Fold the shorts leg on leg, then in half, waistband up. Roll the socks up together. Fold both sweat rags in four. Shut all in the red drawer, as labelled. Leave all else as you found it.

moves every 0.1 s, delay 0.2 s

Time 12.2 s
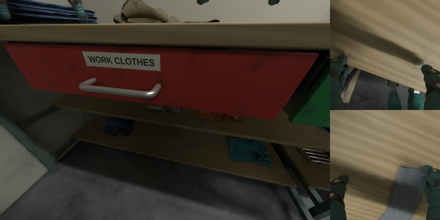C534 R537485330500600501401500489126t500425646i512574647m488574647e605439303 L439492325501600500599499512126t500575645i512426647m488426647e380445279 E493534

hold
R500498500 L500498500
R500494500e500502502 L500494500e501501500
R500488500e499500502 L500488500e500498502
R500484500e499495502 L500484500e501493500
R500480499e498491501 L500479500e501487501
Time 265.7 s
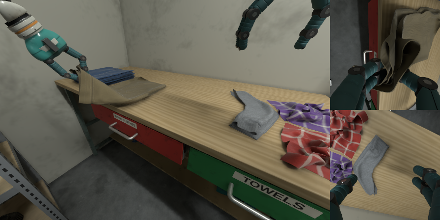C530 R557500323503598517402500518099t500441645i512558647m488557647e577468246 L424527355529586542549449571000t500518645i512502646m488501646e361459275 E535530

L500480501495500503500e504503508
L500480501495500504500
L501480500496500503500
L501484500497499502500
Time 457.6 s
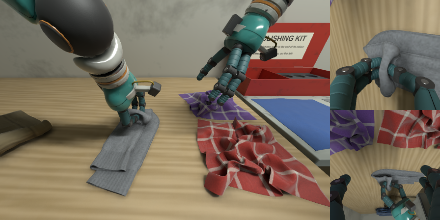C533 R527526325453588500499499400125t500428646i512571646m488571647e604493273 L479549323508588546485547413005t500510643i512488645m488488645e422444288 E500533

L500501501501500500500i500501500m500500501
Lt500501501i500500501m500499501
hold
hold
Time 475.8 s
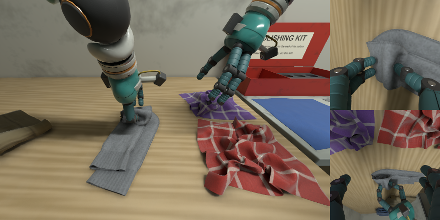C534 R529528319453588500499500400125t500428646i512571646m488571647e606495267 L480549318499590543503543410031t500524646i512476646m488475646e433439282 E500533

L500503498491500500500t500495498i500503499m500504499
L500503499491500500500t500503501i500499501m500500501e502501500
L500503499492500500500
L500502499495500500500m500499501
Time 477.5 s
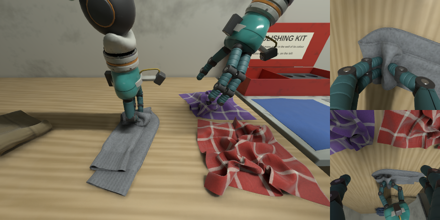C533 R527526325453588500500500400125t500428646i512571646m488571647e605493273 L479549323499597524503524403008t500513646i512488647m488489647e432438288 E500533

Lt500494500i500506500m500506500
Lt500498499i500507499m500507499
Li500509498m500509498
Lt500491497i500507497m500507497
Lt500482493i500512494m500512494
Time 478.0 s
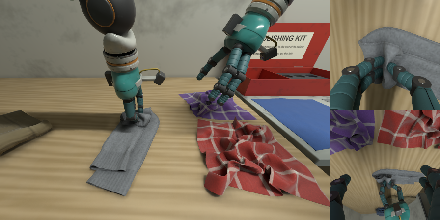C533 R527526325453588500499500400125t500428646i512571646m488571647e605493273 L479549323499597524503524403004t500512647i512491648m488491648e432438288 E500533

Lt500475488i500517491m500517491
Lt500474486i500519490m500519490
hold
hold
hold
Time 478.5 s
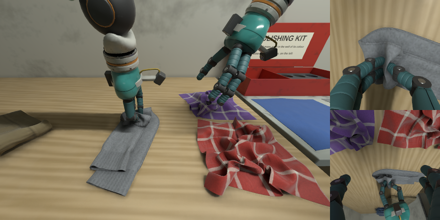C533 R527526325453588500500500400125t500428646i512571646m488571647e605493273 L479549323499597524503524403001t500511647i512492648m488493648e432438288 E500533

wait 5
L500497501500499500500
L500493502
L500489503499498499500
L500487504499496499500
L500487506499496500500
L499488507498496500500
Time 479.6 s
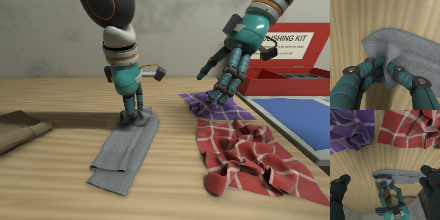C533 R527526325453588500500500400125t500428646i512571646m488571647e605493273 L479546324499597524505524403001t500511647i512492648m488493648e431437287 E500533

L499489507498496499500
L499489507499496499500
L499491508499496500500
L499492509498495500500
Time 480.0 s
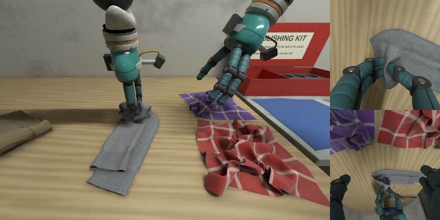C533 R527527322453588500500500400125t500428646i512571646m488571647e605494270 L479542323498598521512522403001t500511647i512493648m488493648e429437283 E500533

L499493509498495500500
L498493511498495500500
L497494512498495499500
L497495512498494499500
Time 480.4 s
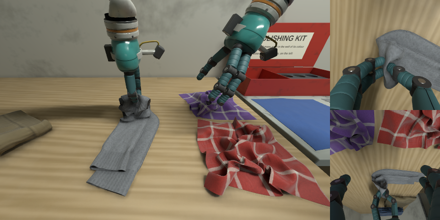C533 R527526325453588500499500400125t500428646i512571646m488571647e605493273 L478537330497598519518519403001t500511647i512493648m488493648e429435287 E500533

L497495513498494499500e503503502
L497496513498495500500
L497497511498496500500
L498498508499497500500
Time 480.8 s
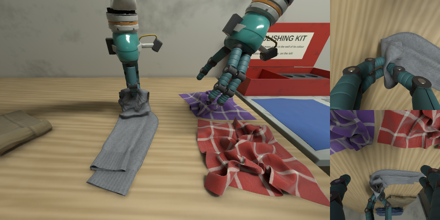C533 R527526325453588500500500400125t500428646i512571646m488571647e605493273 L477535336497599515526516405001t500511647i512493648m488493648e429437287 E500533

L499499505
hold
hold
hold
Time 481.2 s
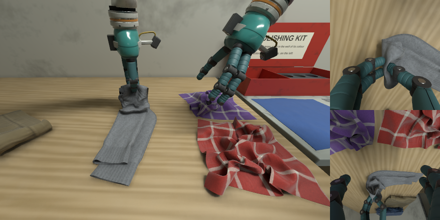C534 R529528319453588500499500400125t500428646i512571646m488571647e606495266 L477536333496599513530514406001t500511647i512493648m488493648e431441282 E500533

hold
R494501494499499499500t500504500i500495500m500496500
R487502486t500512500i500487500m500488500
R478503479498499498500m500488500
R473505474498499498500t500509500i500488500m500489500
R470506473498499498500t500506500i500488500m500489500
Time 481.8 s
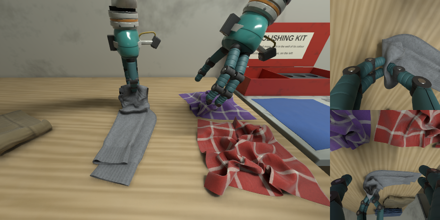C533 R525528318454589499501499400115t500433646i512565647m488566647e604495269 L476535335496599514530514406001t500511647i512493648m488493648e430440284 E500533

R470506474497499497500t500505499i500488500m500489500
R470506476497498497500t500505499i500488500m500489500
R470507478498498498500t500507500i500488500m500489500
R469508479497499498500t500508500i500495500m500490500
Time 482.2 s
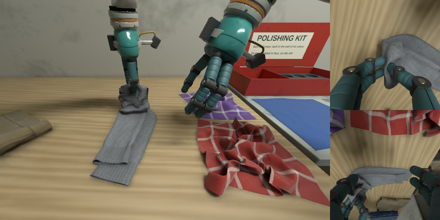C534 R512531303458591495502495400087t500444646i512548647m488550647e597498271 L477536333496599514530514406001t500511647i512493648m488493648e431441282 E500533

R467508481497499497500t500509500i500495500m500495500
R465509481497499497500t500509500m500496500
R463510481497499497500t500504500i500499500m500499500
R464510482497499497500t500505500i500493499m500492499
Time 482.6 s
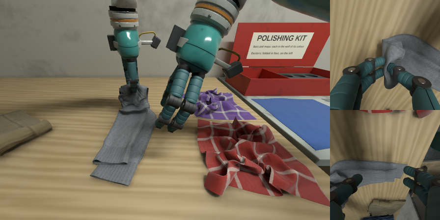C533 R499534298461592491504492400071t500452646i512541647m488540647e588500276 L476535335496599514530514406001t500511647i512493648m488493648e430440284 E500533

R465510484498499497500t500502500i500499500m500499500
R470511487498499497500t500507499i500495499m500495499
R475512490497499498500t500503500i500502500m500502500
R483511493498499498500m500502500
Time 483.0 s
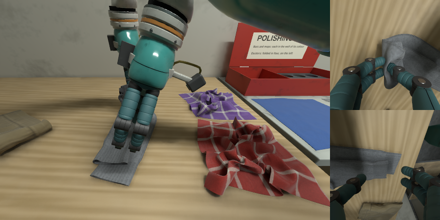C534 R484539288466593487504487401060t500458646i512536646m488536646e574502277 L477536333496599514530514406001t500511647i512493648m488493648e431441282 E500533

R490512496498499498500
R495512498
R497513500
R498513500
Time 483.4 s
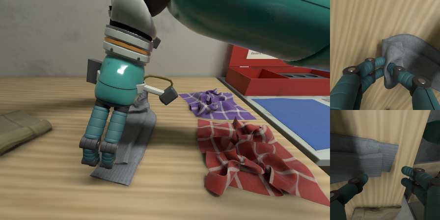C534 R476544285469594483505484401059t500461646i512537646m488537646e565504278 L477536333496599514530514406001t500511647i512493648m488493648e431441282 E500533

R499513500
R500511500
R500508500
R500505500
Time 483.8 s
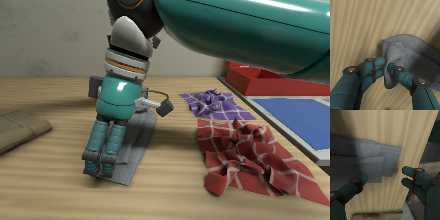C534 R475550284470594482505483402059t500461646i512537646m488538646e564506277 L477536333496599514530514406001t500511647i512493648m488493648e431441282 E500533

hold
hold
hold
hold
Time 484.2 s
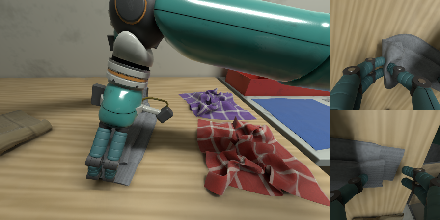C534 R475552284469594482505483402059t500461646i512537646m488538646e565508276 L477536333496599514530514406001t500511647i512493648m488493648e431441282 E500533

hold
hold
R500501500
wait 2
R500501500
hold
R499501500
hold
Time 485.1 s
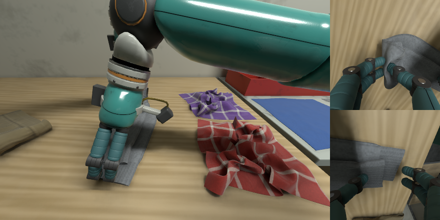C534 R475552284469594482505483402059t500461646i512537646m488538646e565508276 L477536333496599514530514406001t500511647i512493648m488493648e431441282 E500533

hold
R500501500
hold
hold
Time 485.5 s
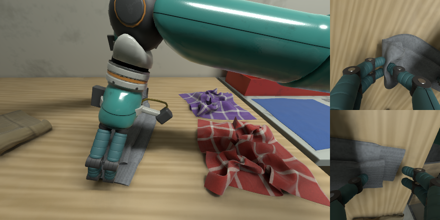C534 R475553284469594482505483402059t500461646i512537646m488538646e564508276 L477536333496599514530514406001t500511647i512493648m488493648e431441282 E500533

hold
R500501500
R500503500
hold
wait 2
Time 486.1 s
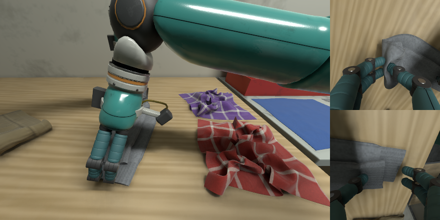C534 R475553284470594482505483402059t500461646i512537646m488538646e564508276 L477536333496599514530514406001t500511647i512493648m488493648e431441282 E500533

hold
hold
hold
R500501500
hold
hold
Rt500499500
hold
hold
R500501500
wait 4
L499501502500499500500
L498502504500498500500
L497503507500497500500
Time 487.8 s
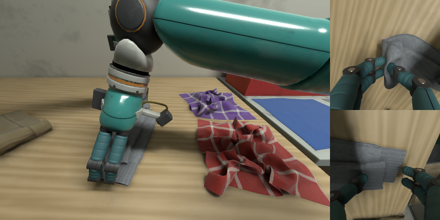C534 R475554284469594483505483402059t500461645i512537646m488538646e564508276 L477536333496599514530514406001t500511647i512493648m488493648e431441282 E500533

L497504509500497500500
L497505509500497500500
L496504509500497500500
L496504509500497500500
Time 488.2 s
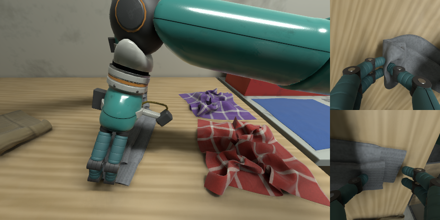C534 R475554284469594483505483402059t500461645i512537646m488538646e564508276 L476538336495599513534514407001t500511646i512493648m488493648e431443283 E500533

L496505509500497500500
L497505510500497500500
L497504510500497500500
L496504509500497500500
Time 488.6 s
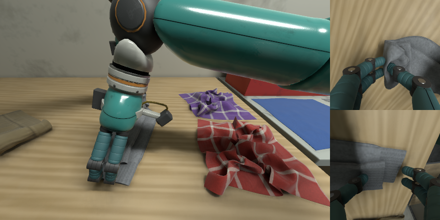C534 R475554284469594483505483402059t500461645i512537646m488538646e564508276 L474540340495599513538514409001t500511646i512493648m488493648e432446284 E500533

L496504509500497500500
Rt500499500 L497503508500497500500
L498502506
L499501503500499500500
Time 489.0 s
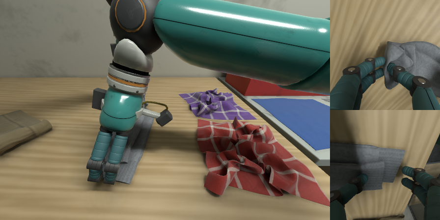C534 R475554284469594483505484402059t500461645i512537646m488538646e564508276 L473541344494599512542514410001t500511646i512493648m488493648e434450285 E500533

hold
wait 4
R500501499
R500501498
R501500497
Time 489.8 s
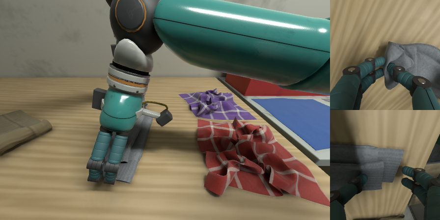C534 R475554284469594483505483402060t500460645i512537646m488538646e564508276 L472542345494599512543514411001t500511646i512493648m488493648e434451285 E500533

R501500495
R501501493t500501500
R502501492
R502500492t500502500
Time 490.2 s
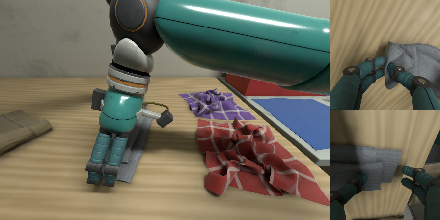C534 R475554283469594483505483402061t500459645i512537646m488538646e565509276 L472542345494599512543514411001t500511646i512493648m488493648e434451285 E500533

R502501492
R501501493
R501500493
R502500493
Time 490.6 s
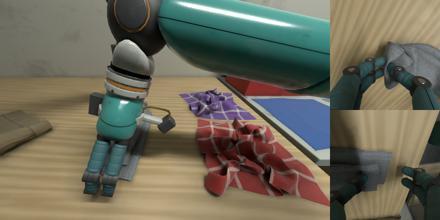C534 R476554280469594483505483402060t500460645i512537646m488538646e566510275 L472542345494599512543514411001t500511646i512493648m488493648e434451285 E500533

R502501493t500502500
R502501493
R502500493
R502500493
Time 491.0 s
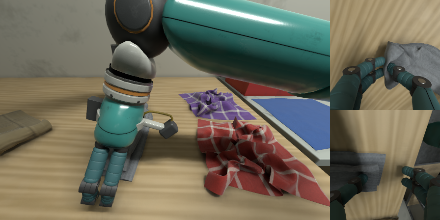C534 R477554277469594483505484402060t500460645i512537646m488538646e567510274 L472542345494599512543514411001t500511646i512493648m488493648e434451285 E500533

R502501492
R502501493
R501500494
R501501496
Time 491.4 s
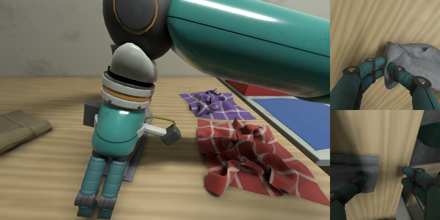C534 R478554274469594483505484402059t500461645i512537646m488538646e568511274 L472542345494599512543514411001t500511646i512493648m488493648e434451285 E500533

R500501498
hold
hold
hold
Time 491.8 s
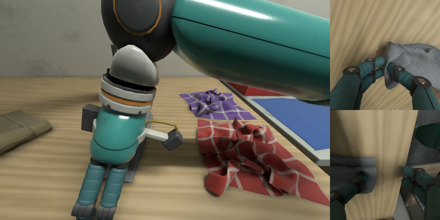C534 R478554272469594483505484401059t500461645i512537646m488538646e569512273 L472542345494599512543514411001t500511646i512493648m488493648e434451285 E500533

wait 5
R500495499t500492500i500509500m500509500
R501490499t500481500i500517500m500517500
R501484500t500472499i500524500m500524500
R503481501t500469497i500522500m500525500
R507480504501500501500t500483499i500517500 L500500500501500500500
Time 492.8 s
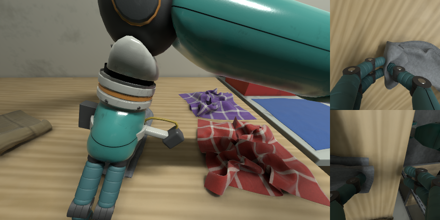C534 R478552272470594483505483402074t500453646i512545646m488545647e569511274 L472542345494599512543514411001t500511646i512493648m488493648e434451285 E500533

R511480507502501502500t500494500i500511500m500510499 L500500499502501500500
R518481512502501503500i500505500 L501499498502502501500
R524482517503501503500 L501498498
R530483522503501503500 L501498498502501501500
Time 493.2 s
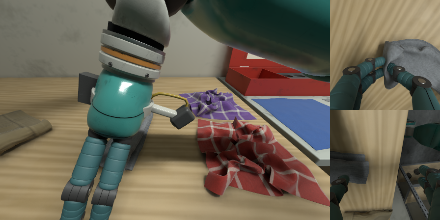C534 R481543273468593484505485401125t500427645i512569647m488569647e572507276 L472542345494599514543515411001t500511646i512493648m488493648e434450285 E500533

R532484526503501503500 L501498497502501501500
R533486528502501503500 L502498496502502501500
R533488529502501503500 L502498497502502501500
R532490529503501503500 L501498497502501501500
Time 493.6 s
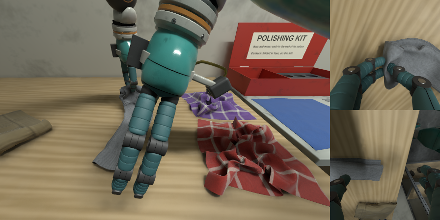C534 R493536282463592489504490401125t500428645i512570647m488570646e585502275 L473541344493598516541518410001t500511646i512493648m488493648e434448284 E500533

R529493528503501503500 L501498496503501501500
R527495527502502503500 L501499496505502502500
R525496527502502503500 L502499496505502502500
R524497528503501503500 L502499496505502502500e506488497
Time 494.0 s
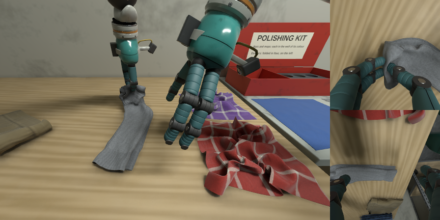C534 R507531295459591493503494400125t500428645i512570647m488570646e597499271 L473540343492598520538522410001t500511646i512493648m488493648e434445284 E500533

R524497530503501504500 L502499496506502502500
R524497531502501504500 L502500496506501502500
R522498530502501503500 L501500496505501502500
R518500525502501502500 L501499496504502502500
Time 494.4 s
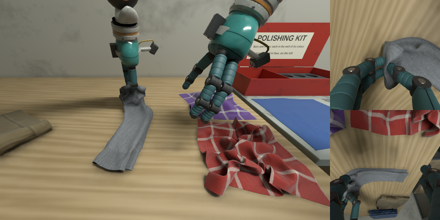C534 R518529307454589497501497400125t500428645i512570647m488570646e603497267 L474539341489595529534531411001t500511646i512493648m488493648e436440282 E500533

R513500518502501502500 L500500497503501501500e499498499
R507500509 Le497501500
R502500503 L500500500
hold
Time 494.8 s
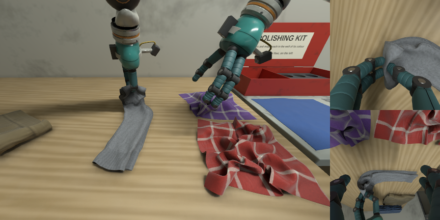C534 R526529318450587500500500400125t500428645i512570647m488570646e605496266 L474539340488593535532537413001t500511646i512493648m488493648e437438281 E500533

hold
L500500498503501502500e500499500
L500501496505501502500
L501502494508502503500e500499500
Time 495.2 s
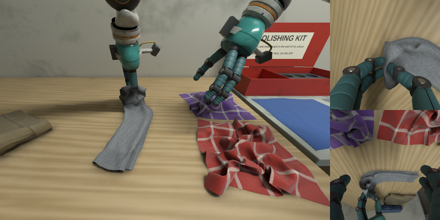C534 R526529319450587500500500400125t500428645i512570647m488570646e605496266 L474539340488593536532538413001t500511646i512492648m488493648e436438282 E500533

L502502493511503504500e498502500
L502504492511503504500e498505501
L502503493511503503500t500476487e502504501
L502505493511503504500
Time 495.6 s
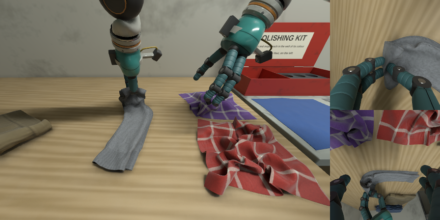C534 R526528319450587500500500400125t500428645i512570647m488570646e605496267 L475540337484586548527550418001t500511646i512492648m488493648e436438282 E500533

L502504493511503504500
L502504493510503503500
L501504494508503502500
L501505494505503501500
